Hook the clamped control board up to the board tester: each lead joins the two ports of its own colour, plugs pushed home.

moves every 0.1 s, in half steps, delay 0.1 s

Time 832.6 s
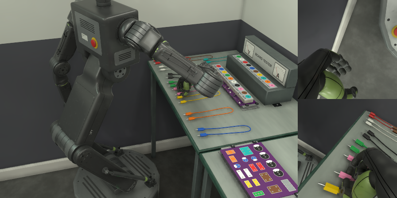C534 R537721586473596490465500594001t518534606i519556608m507544569r490541562l479540556e553652499 L369811602467565432506429430036t515479624i521428626m504427625r488427622l473425609e382687606

Rm500500502
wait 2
Rr500500501l500500501
R500508500t500501499i500500499m499500501r500500502l500500502
Rt500498500i499505500m499500503
R500508500t499497501i498506501m500500504r500500502l500500502
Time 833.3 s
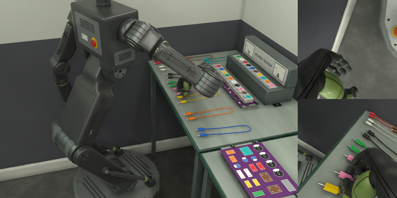C534 R537721586473596490465500594002t518534606i519558607m506544572r490541564l479539558e553652499 L368811602467565432506429430036t515479624i521428626m504427625r488427622l473425609e382687606

Rt499497501i498506501m500500502r500500502
Ri499505501m500500501
Rt499497501i499504501
Ri499503501
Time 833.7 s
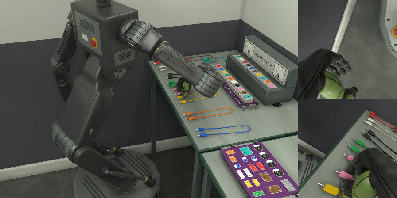C534 R537721586473596490465500594006t518532606i518563607m506543574r490540566l478539559e553652499 L368811602467565432506429430036t515479624i521428626m504427625r488427622l473425609e382687606

Rt499503501i500497501
Ri500496501
hold
Rt500503500i501495500
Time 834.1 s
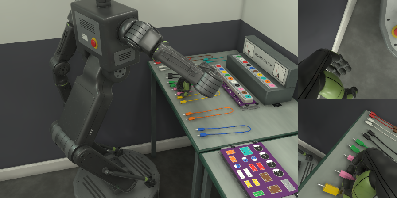C534 R537721586473596490465500594004t518533606i518561608m506543574r490540566l478539559e553652499 L368811602467565432506429430036t515479624i521428626m504427625r488427622l473425609e382687606

Ri500499500
Rt500502498i501497498
Rt501509495i502490495m500500498r500500498l501500498
Rt501516491i503484490m500500497r500500497
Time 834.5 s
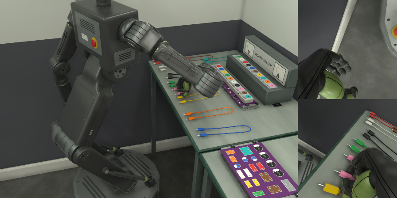C534 R537722586473596490465500594002t518534605i519558607m506543574r490541565l479539559e553652499 L369811602467565432506429430036t515479624i521428626m504427625r488427622l473425609e382687606

Rt501518490i503483490m500500497l501500497
Rm500500497r500500497
Rt502518491m500500497r500500497l500500498
Rm500500497l500500498
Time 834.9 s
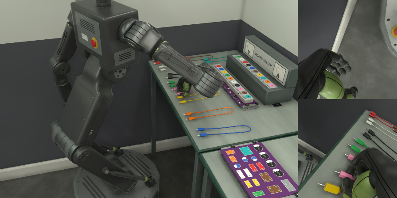C534 R537722585473596490465500594000t518535605i519557606m506544570r490540562l479539556e553652499 L369811602467565432506429430036t515479624i521428626m504427625r488427622l473425609e382687606

Ri503484491m500500497r500500497l500501498
hold
Rt502518490m500500497r500501497l500501498
hold
Rm500500497l500501498
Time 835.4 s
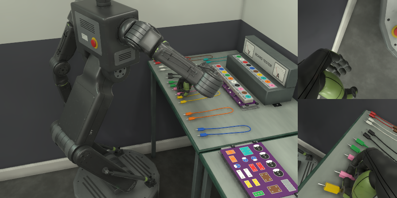C534 R537722586473596490465500594000t518535605i519557606m506544566r490541558l479541553e553652499 L368811602467565432506429430036t515479624i521428626m504427625r488427622l473425609e382687606

Rt502517491i503485491m500501498r499501499
R501494503t501515493i502486493
R502480501t501513494i502488494m500501499r500501499
R511460502502504494500t501512495i501489495r500501499
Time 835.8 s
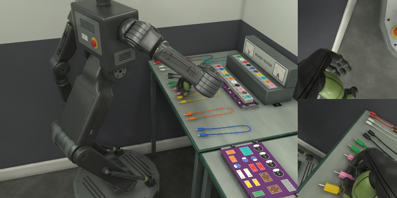C534 R537721586473596490465500594000t517535606i520557607m506544563r490542557l478542551e553652499 L369811602467565432506429430036t515479624i521428626m504427625r488427622l473425609e382687606

R522448500501506487500t501507497i499493497m500501499l500501499
R532442499500508478500t501505498i499495498r500501499
R542440498501510472500
R549448498500510469500
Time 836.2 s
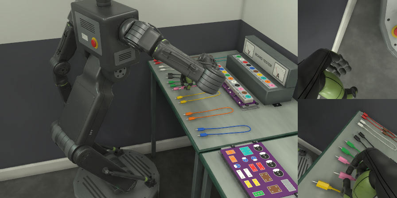C534 R544708585487599492471504596002t517534607i518557608m506546562r490543556l478542550e554644494 L369811602467565432506429430036t515479624i521428626m504427625r488427622l473425609e382687606

R550456499500512467500
R552458500501512465500
R552458497501512465500i501496498
R552460497501512465500
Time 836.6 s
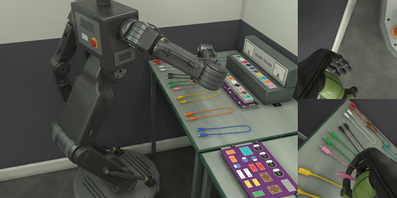C534 R556699584511599492481510598002t517534607i518557608m506546562r490543556l478542550e554639491 L369811602467565432506429430036t515479624i521428626m504427625r488427622l473425609e382687606

R550460499501512465500
R552460497500512467500
R552462497500512467500
R553464498501512465500
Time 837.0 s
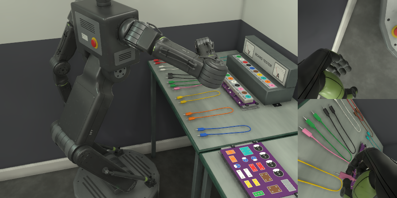C534 R567692583532594491492513599002t517534607i519557608m506546562r490543556l478542550e554636489 L369811602467565432506429430036t515479624i521428626m504427625r488427622l473425609e382687606

R555468499501512465500
R556480498501510465500
R560490498501510465500
R562498499500512467500
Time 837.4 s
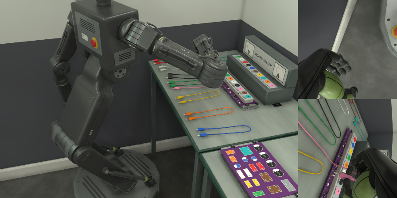C534 R582686582557581488505512599002t517534607i519557608m506546562r490543556l478542550e554637489 L369811602467565432506429430036t515479624i521428626m504427625r488427622l473425609e382687606

R563500497499512464500
R565500499499512464500i501495497m500499501
R565500499501512465500
R565500499501512465500
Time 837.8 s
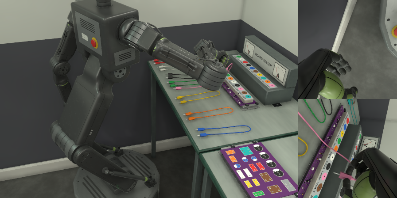C534 R596685582574564482517509598002t517534607i519557608m506545563r490543556l478542550e554641492 L369811602467565432506429430036t515479624i521428626m504427625r488427622l473425609e382687606

R566500497501512465500t502508496i501494497e502520515
R563504497501512465500t501506497i500495498e503522518
R559510500500510467500i500496498
R546528503500508474500
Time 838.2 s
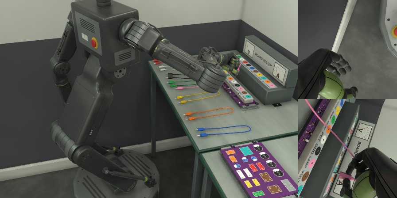C534 R609686581585546475526503597002t517534607i519557608m506545563r490543556l478542550e554645495 L369811602467565432506429430036t515479624i521428626m504427625r488427622l473425609e382687606

R533544504500506481500t501508496i501494497
R521544504500504488500t502509496
R512534503500502493500t502506497i501496498
R505518503t501505497
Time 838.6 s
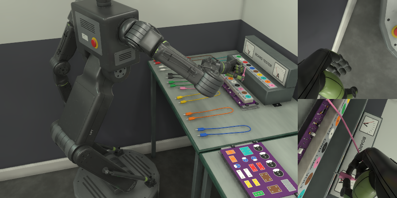C534 R616694581589535472530499595002t517534607i519557608m506545563r490543556l478542550e553653500 L369811602467565432506429430036t515479624i521428626m504427625r488427622l473425609e382687606

Ri501495498
hold
hold
hold
hold
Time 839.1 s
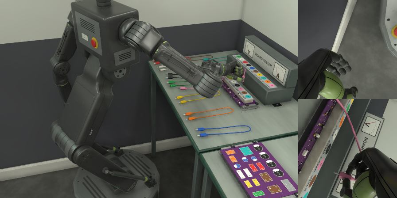C534 R616695581589535472530499595002t517534607i519557608m506545563r490543556l478542550e553654500 L369811602467565432506429430036t515479624i521428626m504427625r488427622l473425609e382687606

R501496503
hold
R501498503
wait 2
Rt501507497r500500501l501499501
R499504502501500498500t501510495i501492496
R499508502
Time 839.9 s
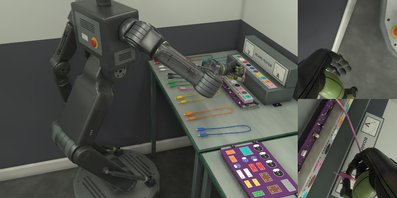C534 R616695581589535472530499595002t517534607i519557608m506545563r490543556l478542551e553654501 L369811602467565432506429430036t515479624i521428626m504427625r488427622l473425609e382687606

R499510502503500499500
R501508503503500499500t502510495r499500499
R499508502503500499500
R499510502503500499500
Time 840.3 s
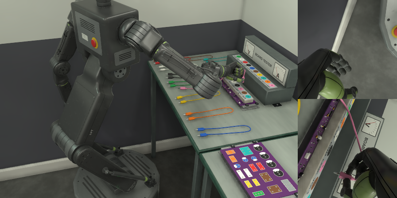C534 R616697582590534472530497595001t517534606i519557608m506545563r490543556l478542551e552655501 L369811602467565432506429430036t515479624i521428626m504427625r488427622l473425609e382687606

R499510502504500498500
R500508504
R501508503503500499500
R499510502503500499500
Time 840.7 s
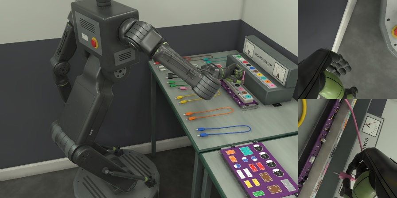C534 R616699582590534473530494595001t517534606i519557608m506545563r489543556l478542551e552657501 L369811602467565432506429430036t515479624i521428626m504427625r488427622l473425609e382687606

R499510502
R499510502501500498500
R499508502
R499508502
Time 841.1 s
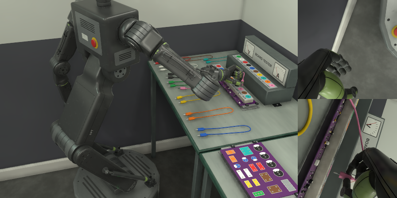C534 R616702582590534474530493595001t517534606i519557608m506545563r489543556l478542551e551658502 L369811602467565432506429430036t515479624i521428626m504427625r488427622l473425609e382687606

R501508503
R501508503
R500506500
R500506500
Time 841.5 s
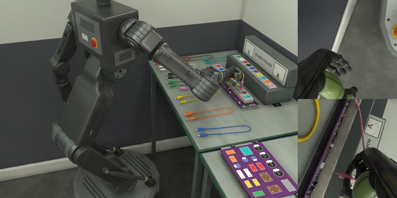C534 R616703582590534474530493595001t517534606i519557608m506545563r489543556l478542551e551659502 L369811602467565432506429430036t515479624i521428626m504427625r488427622l473425609e382687606

R500504500
R499504502
R500504500
R502506501t502511495i502491495
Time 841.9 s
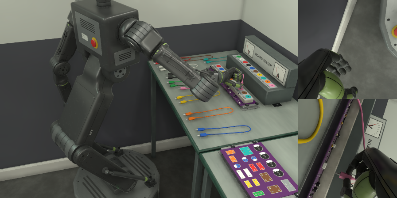C534 R616704582590534474530493595001t517534606i519557608m506545563r489543556l478542551e551660502 L369811602467565432506429430036t515479624i521428626m504427625r488427622l473425609e382687606

Rt502512494i502489494
Rt503514493i503487493
Rt503516491i503486491
Rt504518490i504484490
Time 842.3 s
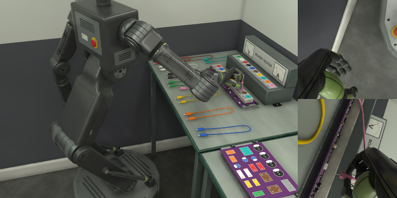C534 R616704582590534474530493595001t516535606i519556607m506545563r489543556l478542551e550660503 L368811602467565432506429430036t515479624i521428626m504427625r488427622l473425609e382687606

R500504500502500501500t504522486i504481486
R498508499506500502500t505525483i505478483
R497514501510500504500
R497518501508500503500i505477483
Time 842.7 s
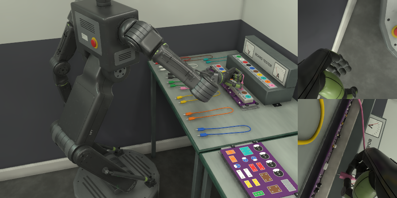C534 R616705582590535475531490595000t516536606i519557607m506545563r489543556l478542551e550660502 L369811602467565432506429430036t515479624i521428626m504427625r488427622l473425609e382687606

R496518500507498500500
R497524498
R495526497504500500500
R493528496
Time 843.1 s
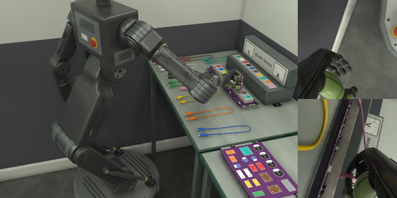C534 R616706582591535477530485594000t514537605i519557607m506545563r489543556l478542551e549661502 L368811602467565432506429430036t515479624i521428626m504427625r488427622l473425609e382687606

R494532494
R494526494
hold
hold
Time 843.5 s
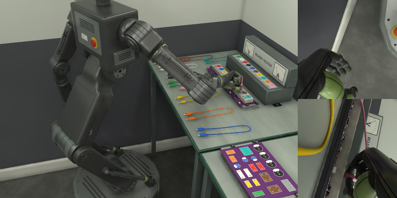C534 R616708581591535477530483594000t513538605i518557608m506545563r489543556l478542551e548662502 L368811602468565431506429430036t515479624i521428626m504427625r488427622l473425609e382687606

R494516498
R497510501495500504500e506494502
R498506503493498503500
R498500503493498503500
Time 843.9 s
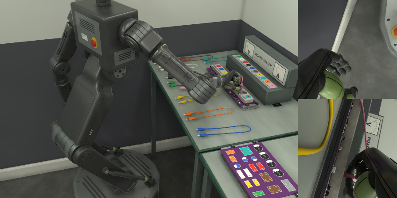C534 R616708581590536477531484594000t514537605i519557608m506545563r489543556l478542551e550661502 L369811602467565432506429430036t515479624i521428626m504427625r488427622l473425609e382687606

R500496504493500503500t507524484
R501492506
R500492507497500501500
hold
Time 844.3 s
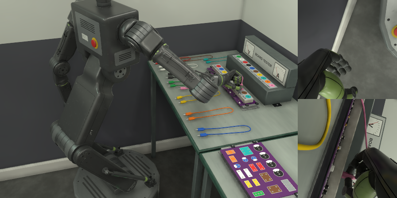C534 R616707581590537476531488594000t515537605i519557608m506545563r489543556l478542551e550660502 L369811602467565432506429430036t515479624i521428626m504427625r488427622l473425609e382687606

hold
R499498502
hold
hold
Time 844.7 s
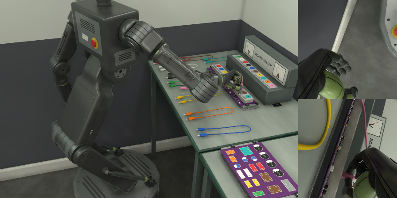C534 R616707581590536476530488595000t515537605i519557608m506545563r489543556l478542551e550660502 L369811602467565432506429430036t515479624i521428626m504427625r488427622l473425609e382687606

hold
R499498502
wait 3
Rt506524484
Rt503512493i502488493
Rt500499500i500499500
Rt500498500i500502500
Rt499496501i498504500
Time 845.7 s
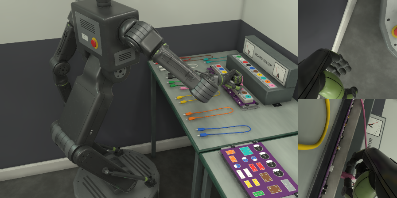C534 R616707582590537476530488594001t515535606i520557608m506545563r489543556l478542551e550660502 L369811602467565432506429430036t515479624i521428626m504427625r488427622l473425609e382687606

Rt500492500i499509499m500499503r500499502l500499502
Rt501491501i498509499m500500506r500499504l501497503
Rt502496500i498505500m500500506r501497505l500498505
Rt502500500m500500506r500499506
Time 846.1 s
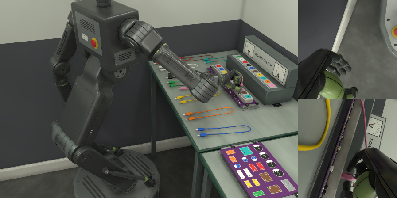C534 R616707582590537476530488595014t515526607i518567607m506544567r490541559l478539554e550660502 L369811602467565432506429430036t515479624i521428626m504427625r488427622l473425609e382687606

Rm500499505l500500502
Ri500499500r500501504l501500502
R498490503m500500502r500500503
R491474506r500500503l501500502
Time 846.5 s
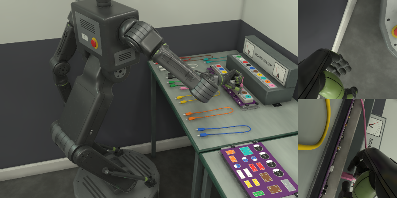C534 R616707582590537476530488595012t517528607i517566608m506543573r490540565l478539557e550660502 L369811602467565432506429430036t515479624i521428626m504427625r488427622l473425609e382687606

R482456510l500500502
R474446512m500500501
R464448512501498510500r500500499
R454462513502494523500r500500499
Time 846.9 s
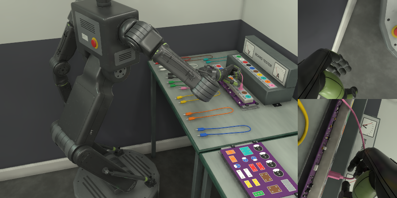C534 R611698583590537476530488595012t517528607i517566608m506543574r490540567l478539560e551656500 L369811602467565432506429430036t515479624i521428626m504427625r488427622l473425609e382687606

R451478514502494530500
R452492512502492534500
R454498513504492535500
R455498514504492535500
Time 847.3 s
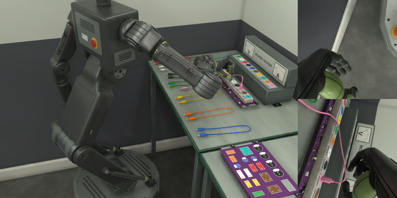C534 R600695586580557481527493596012t517528607i517566608m506543574r490540566l478539560e552651497 L369811602467565432506429430036t515479624i521428626m504427625r488427622l473425609e382687606

R455500514502492537500
R455500512502492537500
R454500513505492537500
R456502513504492535500
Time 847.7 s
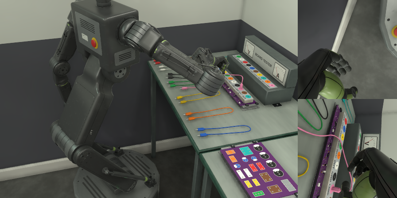C534 R590695589563577487522498597012t517528607i517566608m506543574r490540566l478539560e554647496 L369811602467565432506429430036t515479624i521428626m504427625r488427622l473425609e382687606

R456502513502492537500
R455502514502492537500
R455506514504492535500
R455514514504492535500e506488502
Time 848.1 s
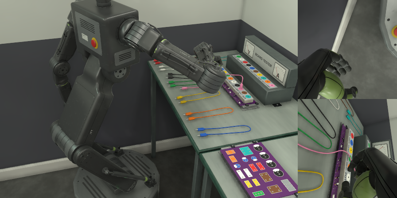C534 R580696591543590492517501598012t517528607i517566608m506543574r490540566l478539560e555645495 L369811602467565432506429430036t515479624i521428626m504427625r488427622l473425609e382687606

R455518512502492537500e505492503
R456520513502492537500
R455524514504492538500
R455524514504492538500
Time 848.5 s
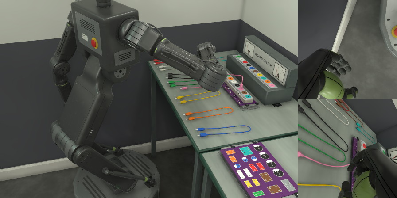C534 R568701594515599496510502599012t517528606i517566608m506543574r490540566l478539560e556645497 L369811602467565432506429430036t515479624i521428626m504427625r488427622l473425609e382687606

R455524512504492535500
R455524512502492534500
R459524512503494533500
R464522512502494530500
